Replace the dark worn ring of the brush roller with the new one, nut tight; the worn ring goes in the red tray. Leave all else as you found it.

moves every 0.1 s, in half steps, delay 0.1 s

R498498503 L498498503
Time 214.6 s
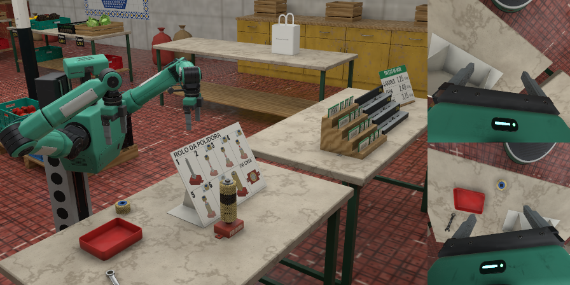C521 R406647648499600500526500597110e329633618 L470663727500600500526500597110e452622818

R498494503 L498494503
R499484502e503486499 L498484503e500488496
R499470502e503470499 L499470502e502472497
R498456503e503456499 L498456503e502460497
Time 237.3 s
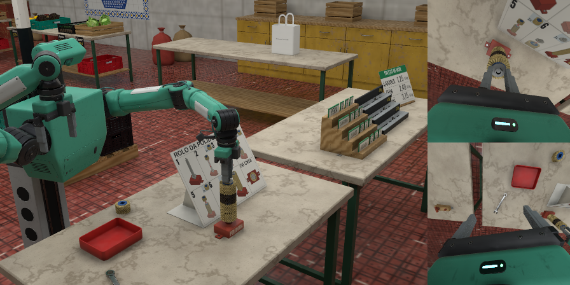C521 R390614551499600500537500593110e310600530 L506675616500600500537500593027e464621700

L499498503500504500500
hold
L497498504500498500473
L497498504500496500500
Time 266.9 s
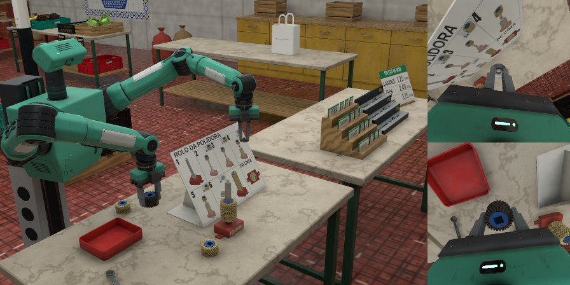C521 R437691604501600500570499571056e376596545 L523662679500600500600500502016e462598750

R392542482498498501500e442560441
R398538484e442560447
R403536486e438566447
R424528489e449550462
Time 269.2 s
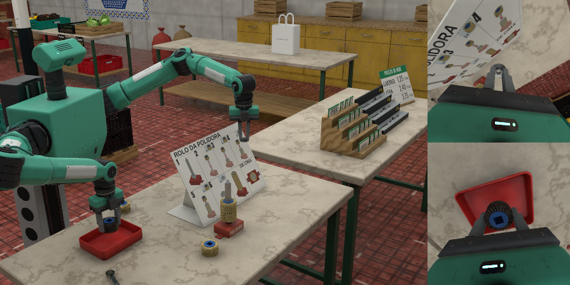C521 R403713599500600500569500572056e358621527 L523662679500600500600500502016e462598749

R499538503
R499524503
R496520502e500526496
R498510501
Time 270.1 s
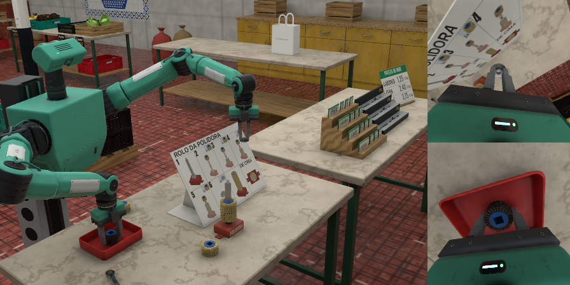C521 R403723599500600500569500572056e361630526 L523662679500600500600500502016e462598749

R498482501
R497456504499500498518
R497442521499498498500
R497442546500496500500
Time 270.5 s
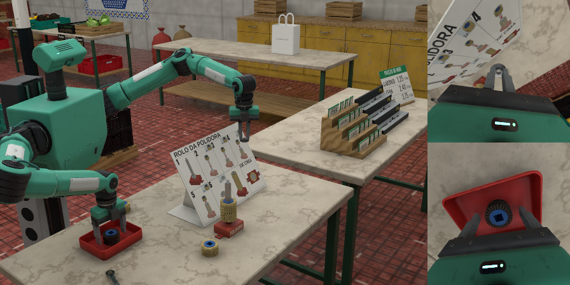C521 R403720599500600500569500572098e360628526 L523662679500600500600500502016e462598749

R497460574500494500500e571472535
R497484598500494500500e603482551
R496496610500492500500e620494568
R495500613501492502500e619502575
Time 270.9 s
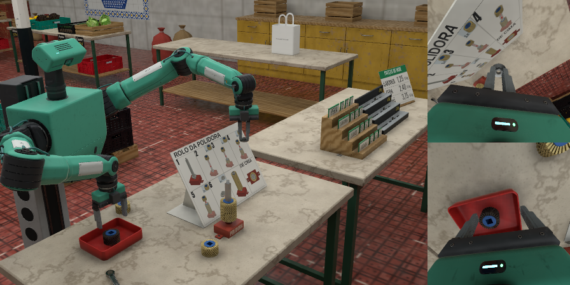C521 R403712613501600500566500575097e373622533 L523662679500600500600500502016e462598749

R495498613503492501500e612504589
R495500613502492499500
R493500609500492500500
R496498601500492500500
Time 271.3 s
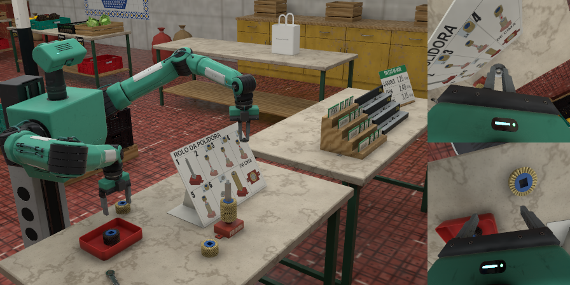C521 R402712637500600500562500579097e397623551 L523662679500600500600500502016e462598749

R497498579502494499500
R496500553502496499500
R496500524
hold
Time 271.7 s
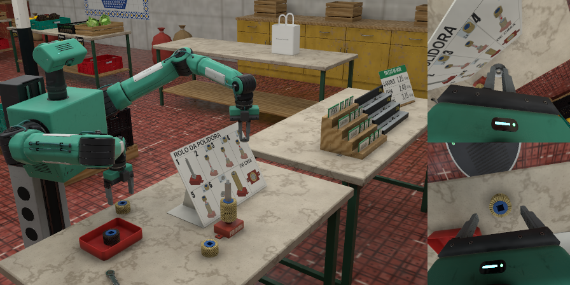C521 R402712653500600499559500581097e411625568 L523662679500600500600500502016e462598749

R497498499
hold
hold
hold
R499516498
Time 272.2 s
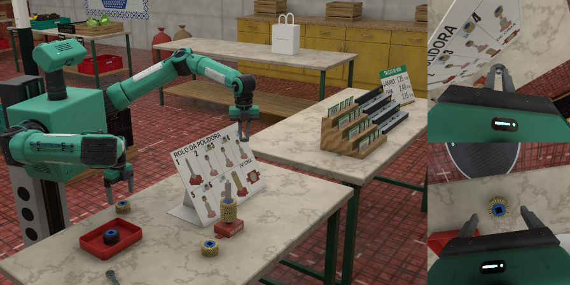C521 R402712655500600500558500581097e411625569 L523662679500600500600500502016e462598749

R501532497
R500544496500502500500
R500546496e504530500
R499540498e504528500
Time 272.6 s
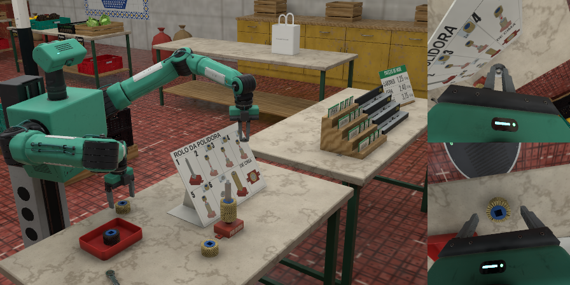C521 R402718654500600500558500581097e412629569 L523662679500600500600500502016e462598749

R497530499e504520503
R497516499
hold
hold
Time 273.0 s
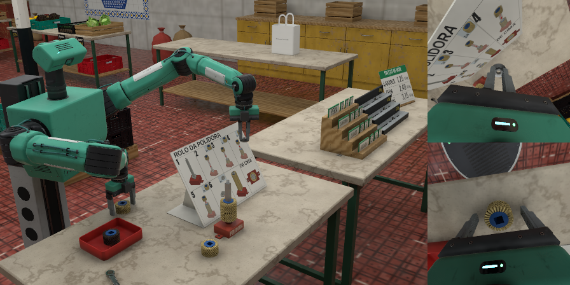C521 R402725654500600500559500581097e413634570 L523662679500600500600500502016e462597749

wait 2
R498500501500500500460
R498500501500500500460
R497498499500500500462
R497498499
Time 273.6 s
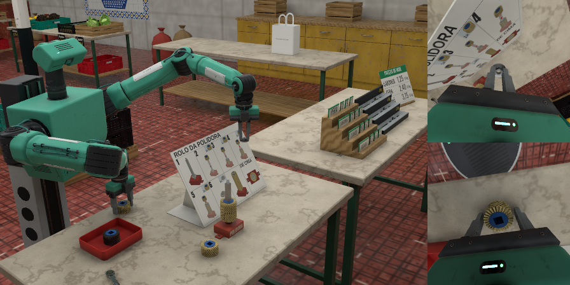C521 R403725654500600500559500581059e413634570 L523662679500600500600500502016e462597749

R497494499
R497476499
R499454498500500500496
R504426494
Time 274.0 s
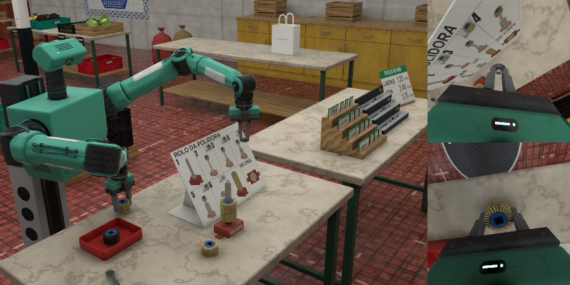C521 R402721654500600500559500581056e413632569 L523662679500600500600500502016e462597749

R510404484
R522400468500502500500
R536410450e440440437
R548426433500504500500e432454435
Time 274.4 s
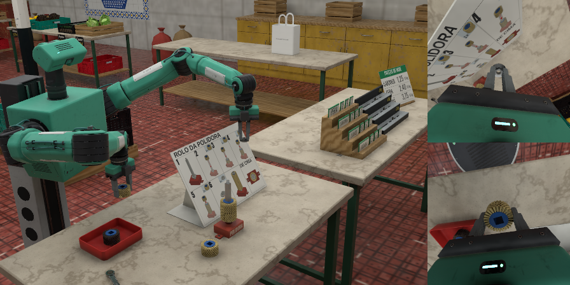C521 R406703649500600500559500580056e407620563 L523662679500600500600500502016e462597749

R556438425500506500500
R560444421
R562446420500504500500
R564448424500506500500
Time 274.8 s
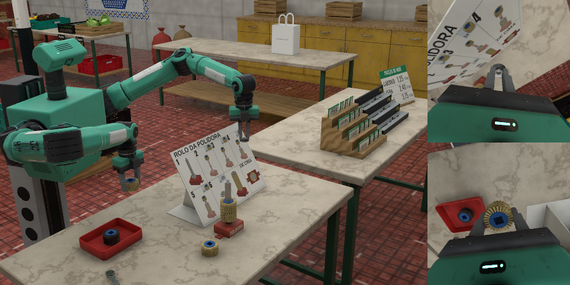C521 R419690634500600501562500579056e392613549 L523662679500600500600500502016e462598749

R568450429e461488474
R576452436497504499500
R584452443497506499500
R592458455499506498500
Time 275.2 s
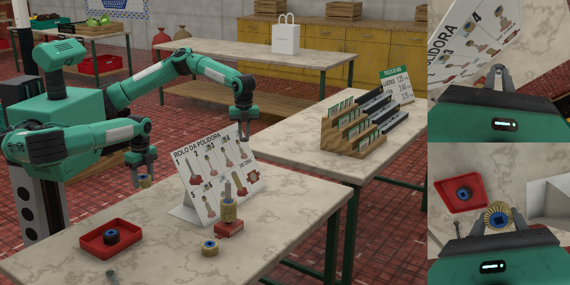C521 R434680619499600500565500576056e383611543 L523662679500600500600500502016e462597749

R598462463499504498500e522496519
R602466477499504498500e538494533
R607470488499506498500e549496543
R609476498e560502554
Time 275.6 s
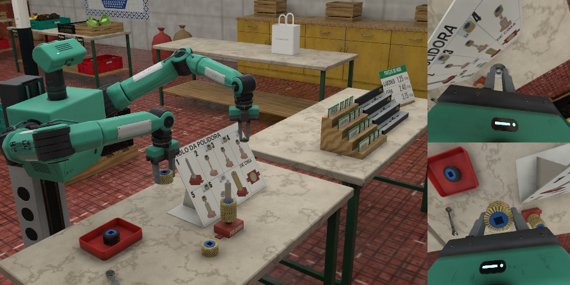C521 R455672612499600501567500574056e387610546 L523662679500600500600500502016e462598750

R609480507499504498500e564506561
R609482511499504498500e568510570
R610484513499504498500e568512579
R610484513499504498500e570514589
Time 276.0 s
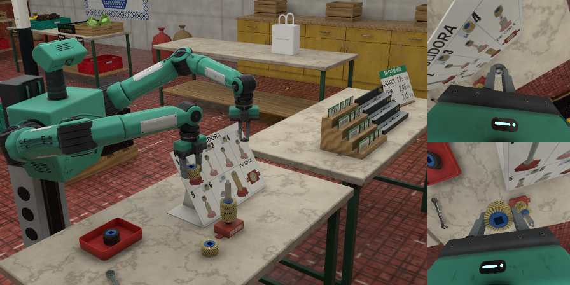C521 R479668612499600500570500572056e400610558 L523662679500600500600500502016e462597750

R609484511499504498500e567518597
R600486511499504498500e563520601
R584492509499504498500
R554510508
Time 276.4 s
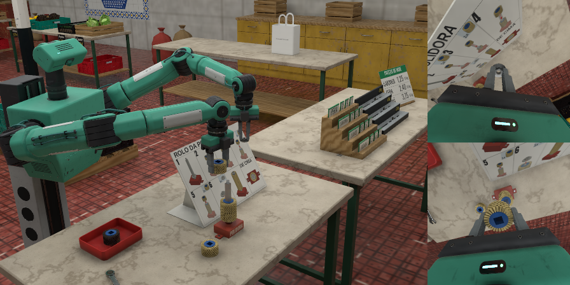C521 R501665614499600501572500570056e413613577 L523662679500600500600500502016e462597750

R526528503
R507538501
R500534500
R496520502
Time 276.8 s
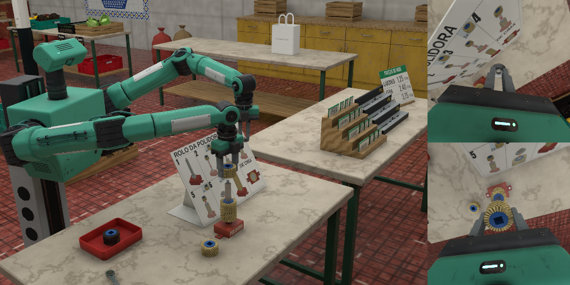C521 R507671615499600500572500569056e418617586 L523662679500600500600500502016e462597750

hold
hold
hold
hold
hold
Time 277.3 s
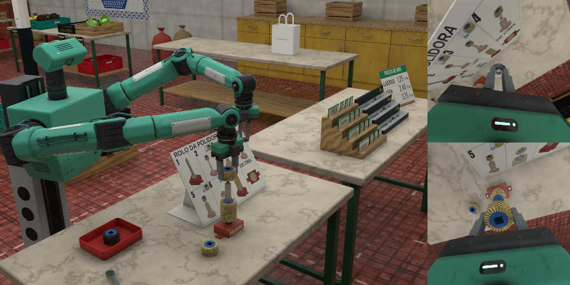C521 R507673615500600500572500569056e418619585 L523662679500600500600500502016e462597750

R495498498
R494498496
hold
hold
hold
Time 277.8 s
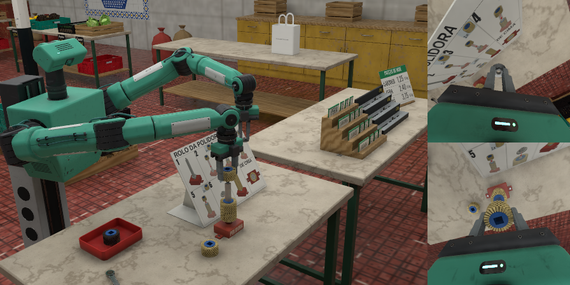C521 R506673615500600500572500569056e418618585 L523662679500600500600500502016e462597750

R497500499
R496504500
R496508500499502498500
R497510499
R497508499
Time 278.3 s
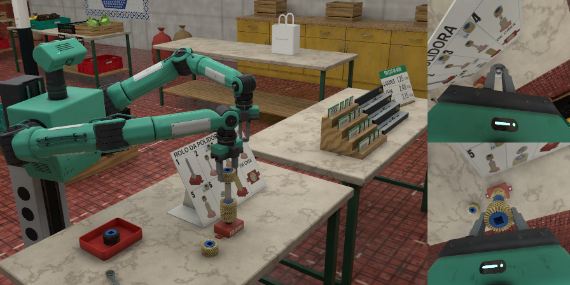C521 R506674615500600500573500569056e418619584 L523662679500600500600500502016e462597750

R496508500
R496508500
R496510497
R496508497
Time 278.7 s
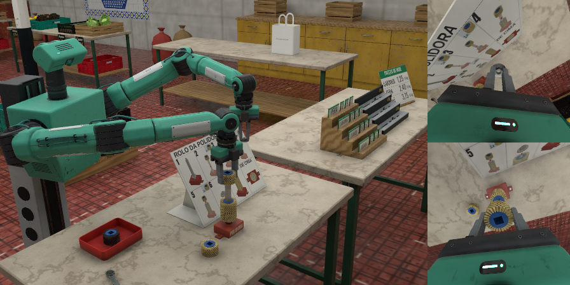C521 R506676615500600500573500569056e418620584 L523662679500600500600500502016e462597750

R497508499
R496508500
R496510500
R497508499
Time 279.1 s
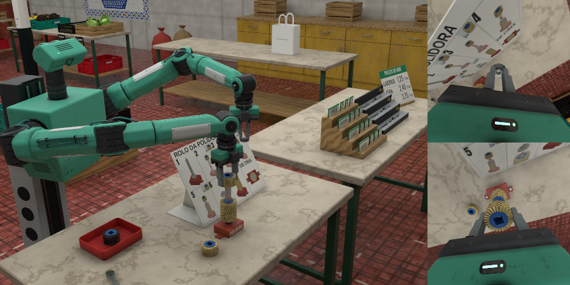C521 R506679615500600500573500569056e418621584 L523662679500600500600500502016e462597750

R497508499
R496506500
hold
hold
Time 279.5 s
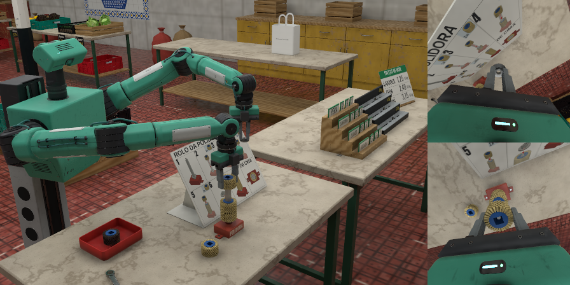C521 R506681615500600500573500569056e418622583 L523662679500600500600500502016e462597750

hold
R497512499
R497530499
R497542499
R496542497
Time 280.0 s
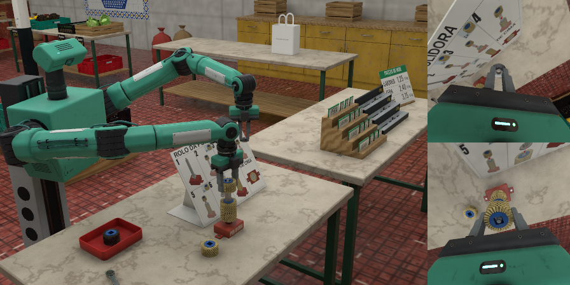C521 R506685615500600500573500569056e418624583 L523662679500600500600500502016e462597750

R496538497
R497532499
R497522499
R497516499
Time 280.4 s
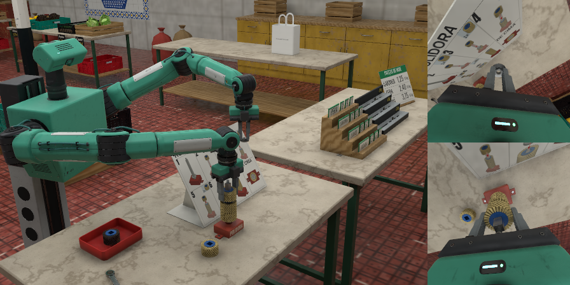C521 R506693615500600500573500569056e419628583 L523662679500600500600500502016e462597750

R497508499
hold
hold
R497500499502500499523
R497496499
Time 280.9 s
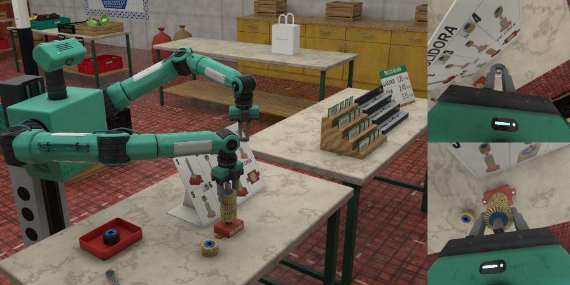C521 R506694615500600500573500569056e419629583 L523662679500600500600500502016e462597750

R497478499
R496454500
R496426500
R493408499
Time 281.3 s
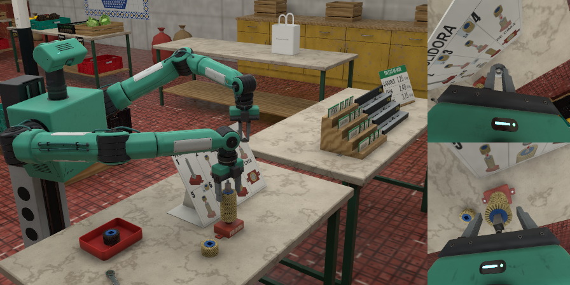C521 R507690615500600500573500569079e418627582 L523662679500600500600500502016e462597750

R494402496
R490412489500500500519
R482442471
R473476451e482482466
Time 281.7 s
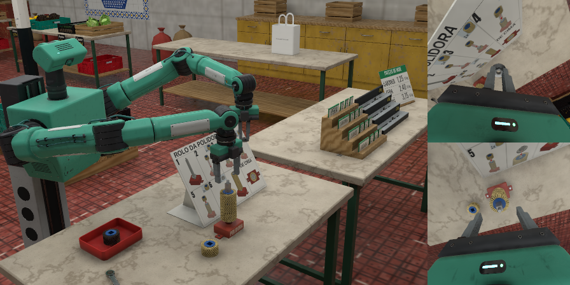C521 R506672614501600500573499569086e417618583 L523662679500600500600500502016e462597750

R464510428
R459530417
R455542413
R456548415
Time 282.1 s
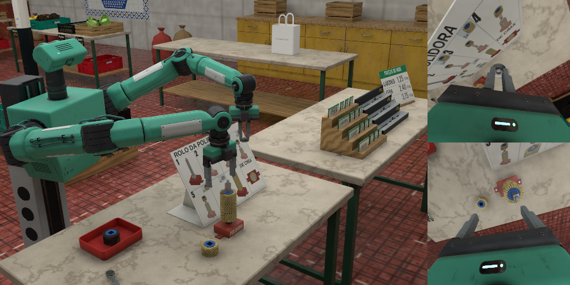C521 R499672601500600500573499569098e410616571 L523662679500600500600500502016e462598750

R460560424
R465572435
R474588453
R484596470
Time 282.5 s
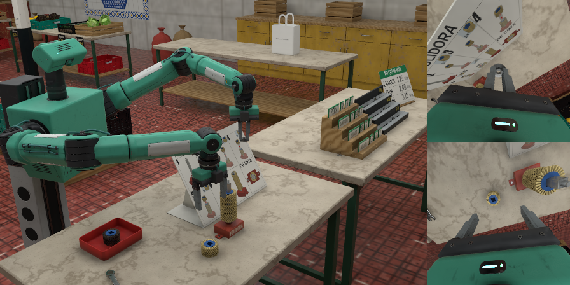C521 R491685585500600500573500569098e402622557 L523662679500600500600500502016e462598750

R491598486
R496592495e511544506
R498572501
R498546501
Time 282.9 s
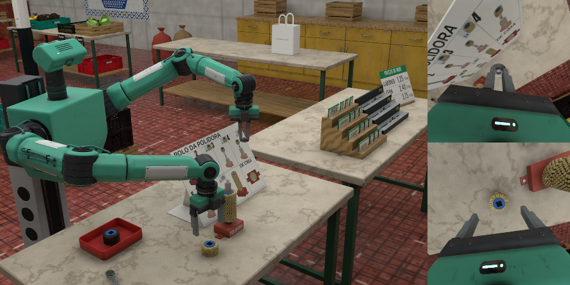C521 R489705581500600501573500569098e401632554 L523662679500600500600500502016e462598750

R498522501
hold
hold
hold
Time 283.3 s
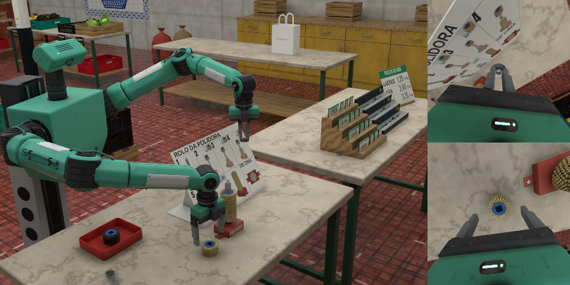C521 R489712581500600500573500569098e402635554 L523662679500600500600500502016e462598750

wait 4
R498496501
hold
R498498501
hold
R498502501
R498514501
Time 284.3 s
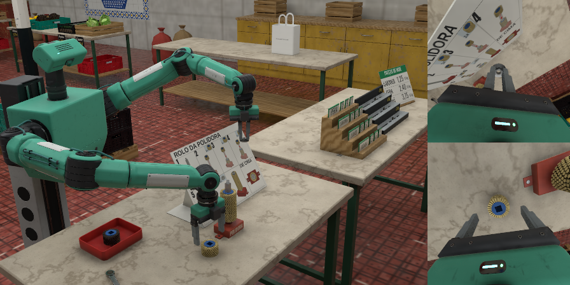C521 R490712581500600500573500569098e402635555 L523662679500600500600500502016e462598750

R498532501498500501500
R497546499
R499548498
R499540498
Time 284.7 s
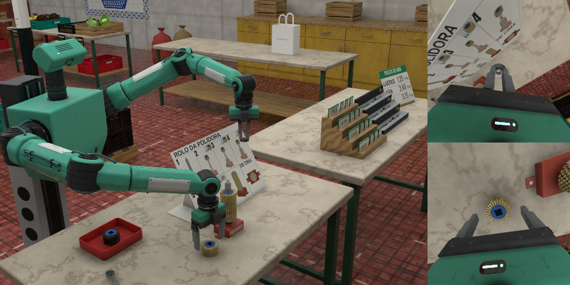C521 R490718581500600500573501569098e403638556 L523662679500600500600500502016e462598750

R498530501
R496516502
hold
hold
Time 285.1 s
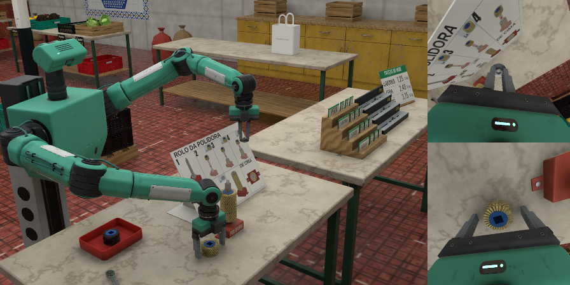C521 R490725581500600500573501569098e404642556 L523662679500600500600500502016e462598750

hold
R497498499500500500460
R497498499500500500460
R498498501499500498461
hold
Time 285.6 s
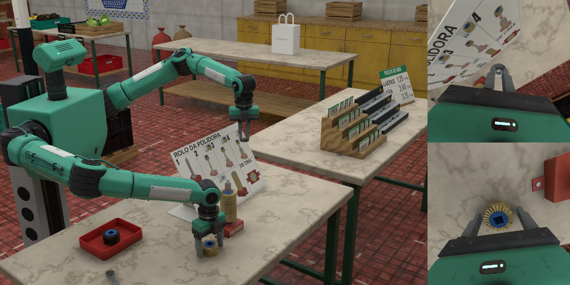C521 R490725581499600500573501569070e404642556 L523662679500600500600500502016e462598750

hold
hold
R497486499500500500496
R497466499
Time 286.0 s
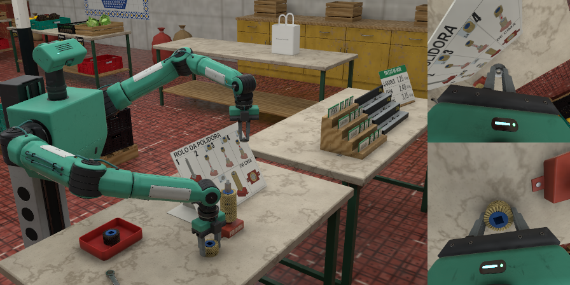C521 R490725581500600499573500569056e404642556 L523662679500600500600500502016e462598750

R497438499
R498414501
R496396502
R497390504
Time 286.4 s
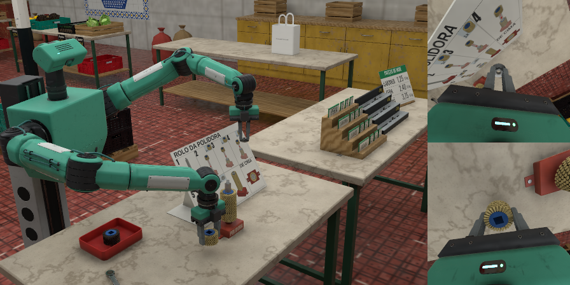C521 R490711581500600499573500569056e403636555 L523662679500600500600500502016e462598750

R501390506e502448510
R506392517e510446522
R513398533
R520408552
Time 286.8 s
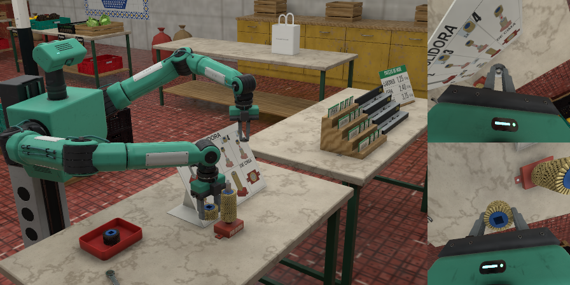C521 R491689583500600499573500569056e402625555 L523662679500600500600500502016e462597750

R527422567
R534436579
R538446586
R539450588
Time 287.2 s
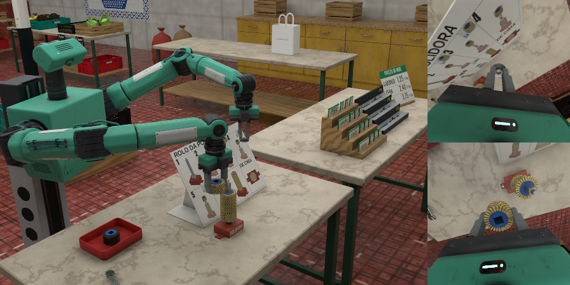C521 R498673598500600499573501569056e408618566 L523662679500600500600500502016e462598750

R535456581
R529464566
R517486545
R508514523502500499500
